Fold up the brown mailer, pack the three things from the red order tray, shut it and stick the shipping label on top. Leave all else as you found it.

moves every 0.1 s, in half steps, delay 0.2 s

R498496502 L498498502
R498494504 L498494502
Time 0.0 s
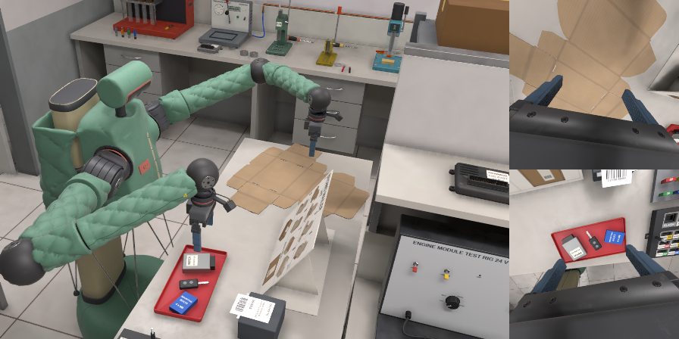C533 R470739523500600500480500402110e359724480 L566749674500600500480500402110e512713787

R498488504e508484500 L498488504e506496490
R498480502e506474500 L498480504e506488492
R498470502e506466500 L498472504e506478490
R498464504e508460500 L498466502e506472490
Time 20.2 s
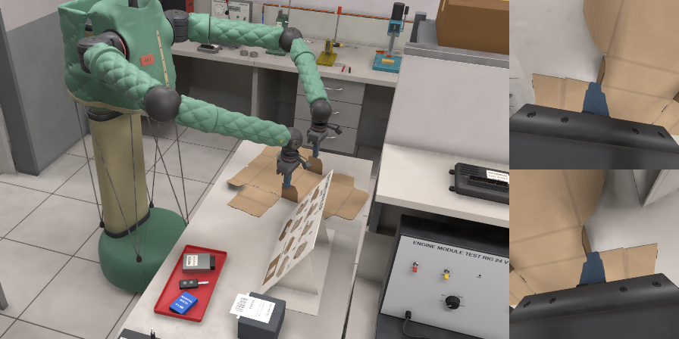C533 R541779648501600503449503414000e428673610 L574776703499600498449498414000e545686824

R524530547527500483500e500568504 L466530453473500515500
R521534541527500483500 L469534461473500515500
R515542535525500483500 L475542469473500515500
R513546526523500485500 L481548475475500515500
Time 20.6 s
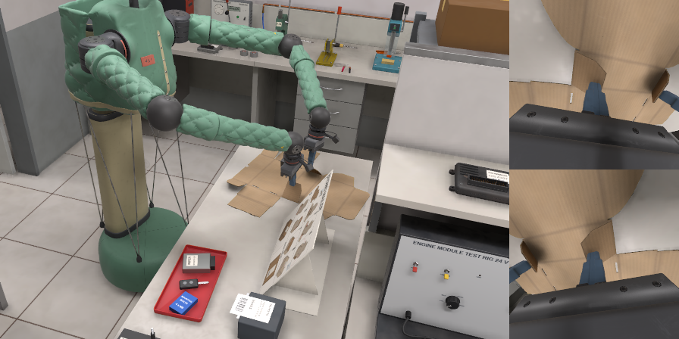C533 R548784658511597520450522416000e428681611 L568783692489598481450478416000e545693822

R507534516514500490500 L489534484486500510500
R502520508 L492518492
L496504496
R498502502
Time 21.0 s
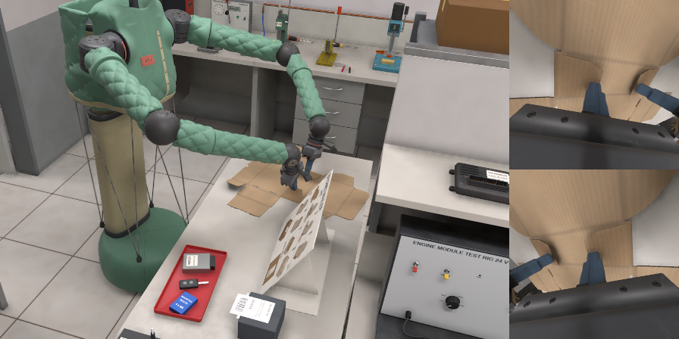C533 R550792663519593533452538420000e426694610 L565792687481593468452463420000e543704823

L496502500
hold
R496494500 L496496502502500498500
R488460496492500506500e520472509 L498462506508500494500
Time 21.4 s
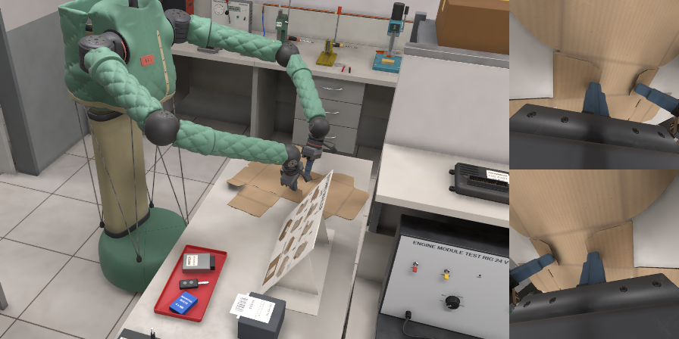C533 R550792663519593532452538420000e426695610 L565792687481593468452463421000e543705823

R476426493482500511500 L500428512516504489510
R444432502480500511500 L492432514512516486509
R408466507484500511500e479456481 L478462513504528488517e503482484
R396492491486500510500e467472477 L472486511500536490500e500496486
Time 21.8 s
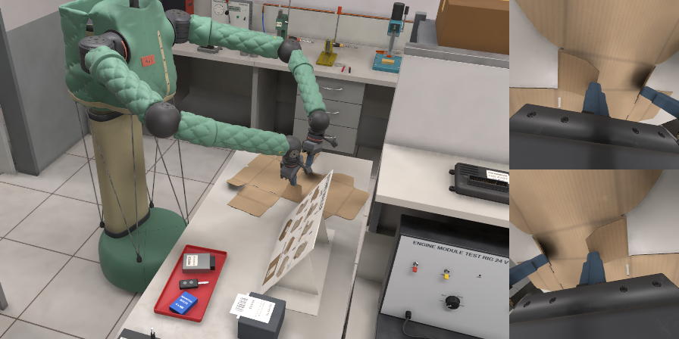C533 R548783662515596525451529418000e426686610 L565783688485596475448471419001e544699823

R403502467488500508500e461484475 L476490507498538490517e501498484
R410514439490500508500e451494470 L474496507498538490500
R416516423490500508500e449500470 L474496509498538492508
R419516419492500508500e449506472 L472494511498536492500
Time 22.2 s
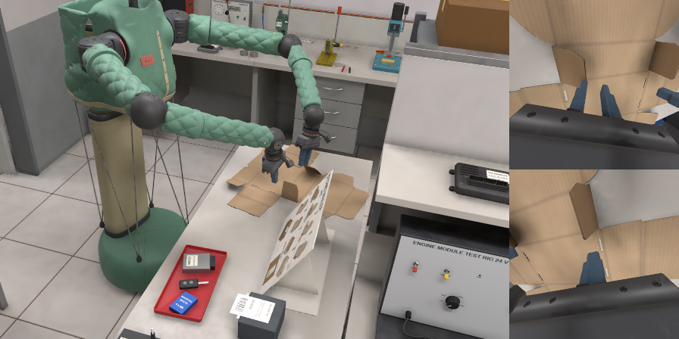C533 R527782658509599515449517415000e417676603 L560780691487597479427476436025e544694824

R419516417490500508500e447504474 L474490511498536490508
R419516421490500506500e451502478 L472492511498538490500
R419516421490500506500e453502480 L474494511498538492508
R419516419490500508500e449506480 L474496509498538492500
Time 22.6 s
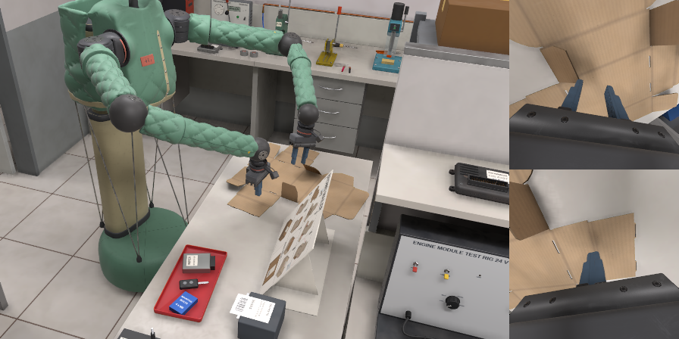C533 R511786641504600508449509415000e403674595 L555779692488597481411481458041e545693825

R426514424492500506500e456506485 L476496505496536492508
R452510452494500504500e480506493 L474504505496538492500
R482502485e502514500 L474510505498536492508
Re516510505 L476510501498536492500
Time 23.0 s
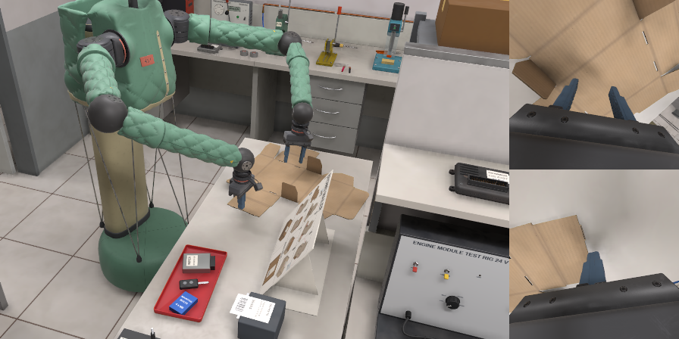C533 R495790624501600501448502414000e389672590 L549779694489598482402486485057e545692826

L476512499498538494507
L474518499498538494500
L474516499498538492508
L472516499496538492500
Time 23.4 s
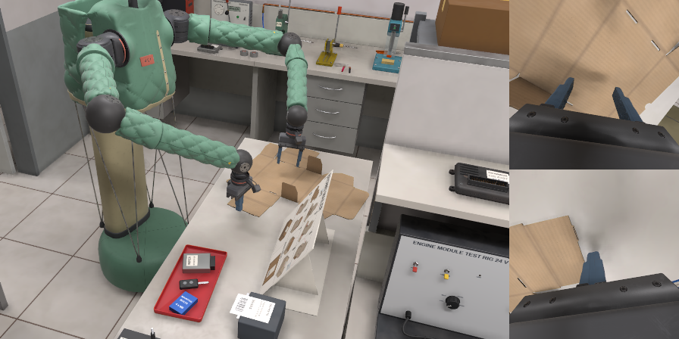C533 R494790623500600500449500414000e388673589 L544782693490598484401492513072e545693825

L472516499496538492508
L472518499498538494500
L476516497498534494500e499508474
L484508497498520496500e499506478
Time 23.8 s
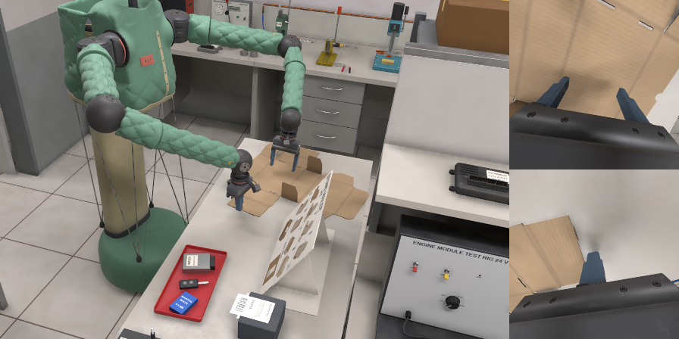C533 R494790623500600500449500414000e388672589 L538786693491598485408498540088e544695823

hold
hold
L500498504500500500500
L500498504
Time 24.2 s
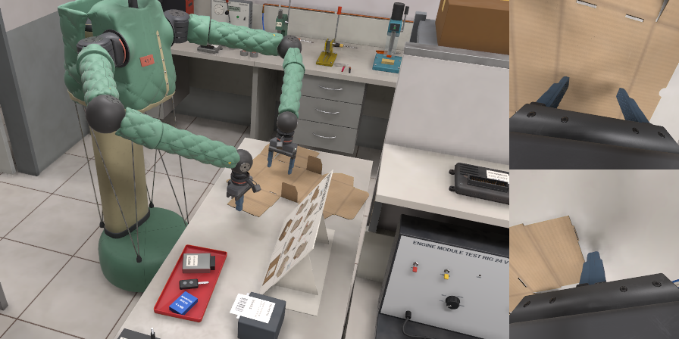C533 R494790623500600501449500414000e388672589 L536788692491599485414500551088e544695821

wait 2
L500496504
R500494506 L500496506
L500496506
hold
R498496502
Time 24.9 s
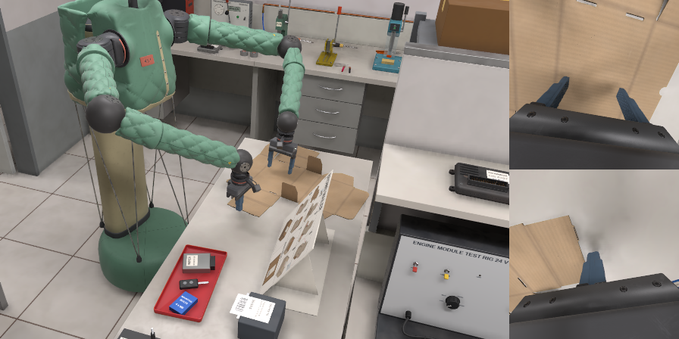C533 R494790623500600501449501414000e388672589 L536788692491599485414500551088e544695822

hold
R494496510 L498496506500496500490
R475494537 L495488520502484500500
R454490565 L493482532506470502481
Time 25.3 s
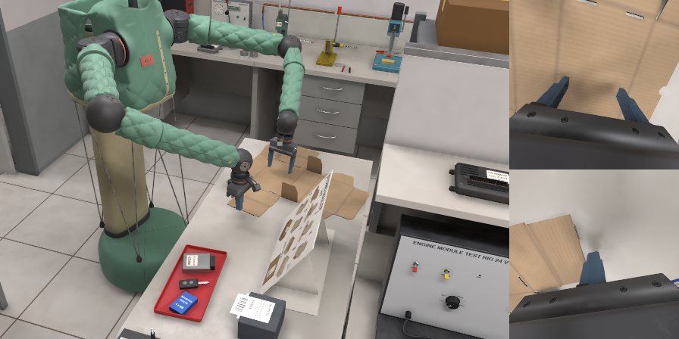C533 R494790624500600500449500414000e388672589 L536788693491599485414500551088e544695822

R445488578e498500500 L491478538506464502500
R447490580e502498504 L491476542506460502490e499494516
R464496575e516504507 L493478540508462502500e500492512
R482502567e532508509 L495478538508462502490e500492512
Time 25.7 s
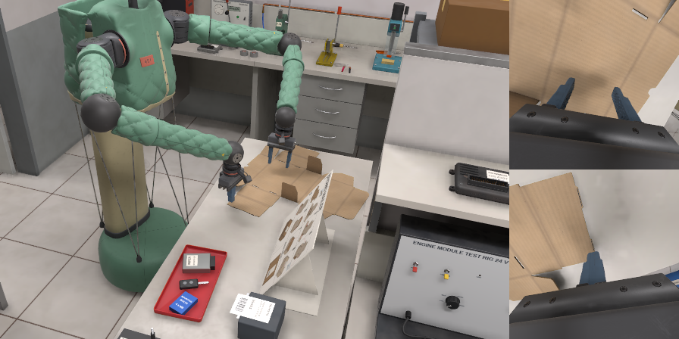C533 R485788637501600500449500414000e385671589 L535785699493599487405498531060e545694827

R500508562e546514514 L495486540506462502500e499496518
R510508560e552516516 L497484542506462502493
R514508558e555514518 L498488546506462500500
R512506552 L500490550504462500493
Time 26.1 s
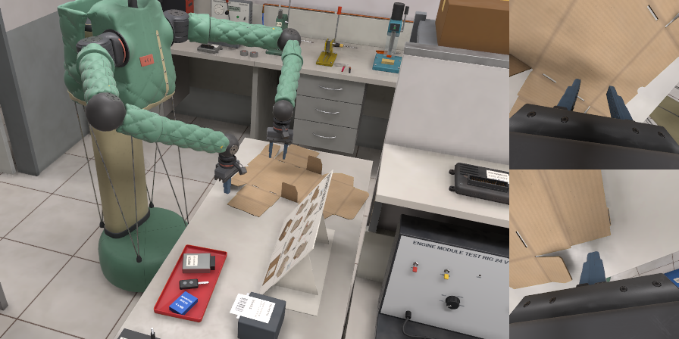C533 R482789650500600500449500414000e388671590 L533781707495599490400495503042e544691833

R507502532500498500500 L502496552504462500500
L504498554504462500493
L504498552504462500500
L502498552504462500493
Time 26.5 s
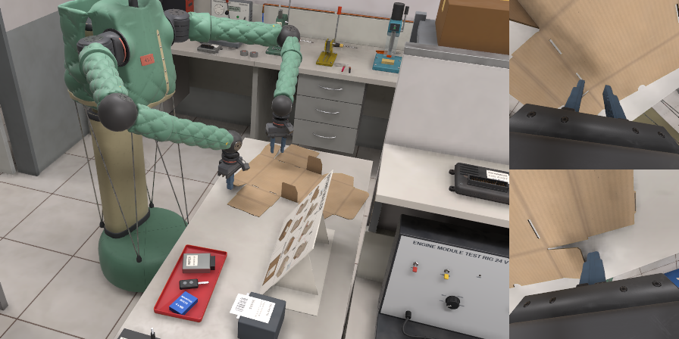C533 R484791659500600500449500414000e396673592 L534780717497600493404495474028e543689842

L504498552506462500500
L504498552506462500493
L504498554504462500500
L504498554504462498494
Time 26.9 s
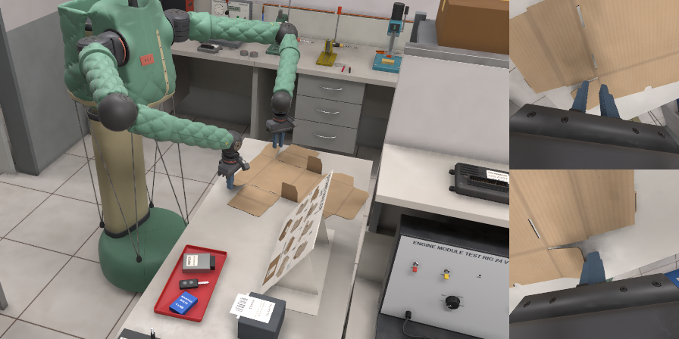C533 R484791659500600500449500414000e396673592 L535780729499600495415496448014e542689852

L504498554504462498500e493496532
L504498552504462500494
L502496550504462500500
L502500546504466500500
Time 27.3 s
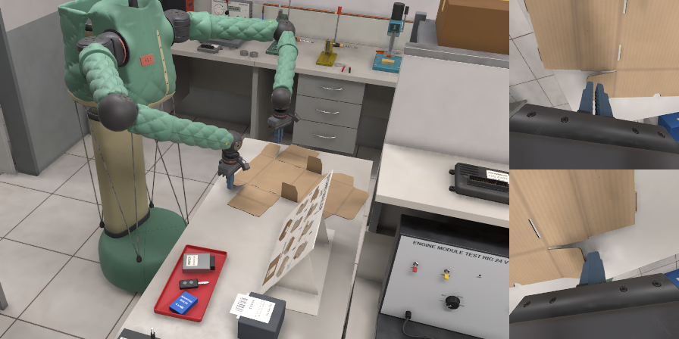C533 R484791659500600500449500414000e396673592 L536780740500600498433498426000e539689861

L501520528502480500500
L500538512502492500500
L498546500
L498542498
